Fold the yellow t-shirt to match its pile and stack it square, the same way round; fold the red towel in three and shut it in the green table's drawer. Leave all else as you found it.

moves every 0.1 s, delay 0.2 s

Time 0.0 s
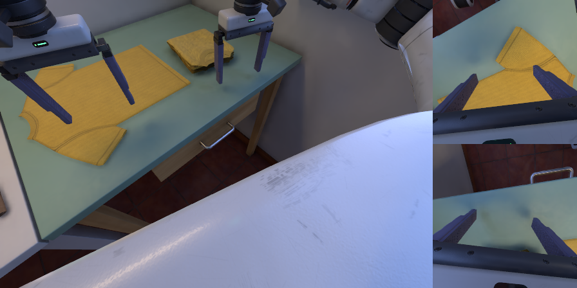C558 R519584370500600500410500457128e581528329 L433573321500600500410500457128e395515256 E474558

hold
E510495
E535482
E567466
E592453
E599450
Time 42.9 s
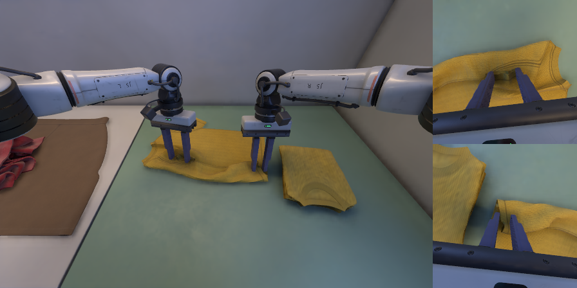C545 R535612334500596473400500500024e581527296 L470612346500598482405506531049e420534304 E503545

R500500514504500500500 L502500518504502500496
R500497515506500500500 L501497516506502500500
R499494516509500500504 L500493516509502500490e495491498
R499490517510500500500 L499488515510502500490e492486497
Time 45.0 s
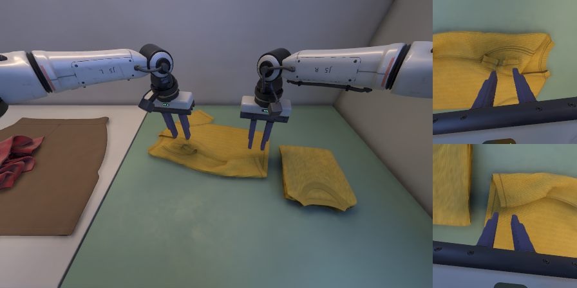C545 R534603349501600499403501525030e582519294 L470602361508599513402506517036e411526300 E503545

R500501497499516499500 L499500495502487494500
R500500496500516499500 L498500495502486493497
R499500496500516500500 L498500495502485493500
R500500497499517500500 L499500496502484493500
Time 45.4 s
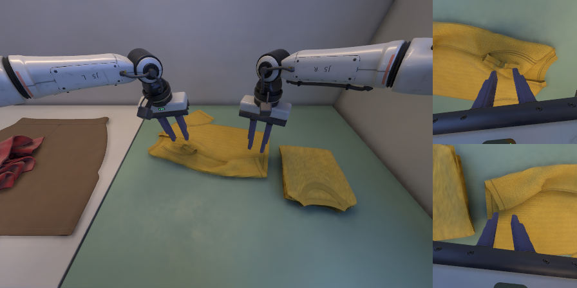C545 R534604348501600497411502545033e581519294 L469602359514598517401514499033e406526297 E503545

R500501497499518499500 L499500496502484493500
R499501496499518499500 L498500496502485493500
R499500496499518500500 L498500497502485493500
R500501497499518500500 L499500497502484492497
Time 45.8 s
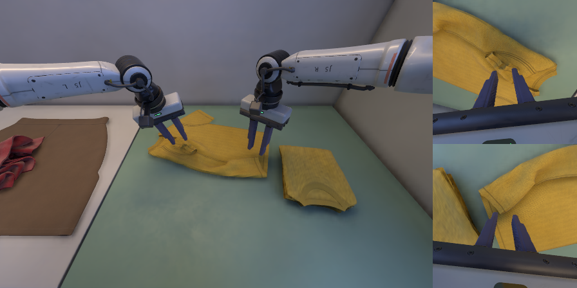C545 R534604346501600496426504567033e581518294 L468602357519595525406525476033e399527294 E503545

R500501497499517499500 L499500497502484492500
R499501497499517499500e497496500 L499500497502485493500
R499501497499517500500 L500500498502485493500
R500501498499517500500 L500500499502485493500
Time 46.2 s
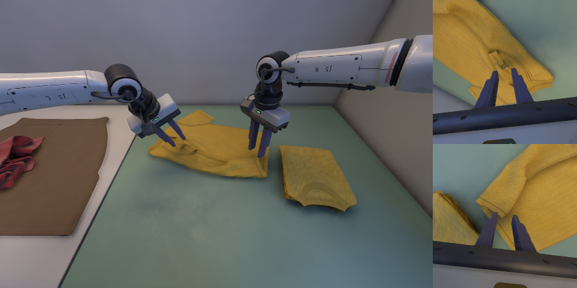C545 R534604345501600494450505586033e581517294 L468602356523591534420538453030e392528289 E503545

R500502498499516499500 L500501500501486494500e495500496
R500502499499515499500 L500501500501487493497
R500504499499514499500 L500503500502489492500
R500506498500513499500 L500506500502490492500
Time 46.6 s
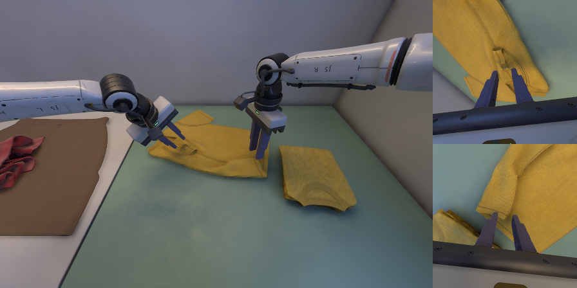C545 R533605344500600493473507596033e580516294 L468602356524588541437547438027e389529287 E503545

R499506498500512499500 L499507500501490493500
R500506499499511499500 L500508500501491493500
R500506499499510499500 L500508500502492494500
R499505499500509500500 L500507500501494495500
